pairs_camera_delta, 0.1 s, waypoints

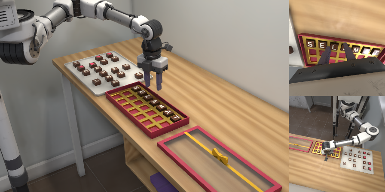R 35 -41 1353, 5 87 49, 81 26 -54, 42. Base. Camera 706, -4 -87 -50

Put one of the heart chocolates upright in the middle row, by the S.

position x=-60 y=-57 z=+105 rotation rx=-0.2 ry=-13.7 rz=-7.7 | base forward=+0 left=+0 turn_left=+0.0
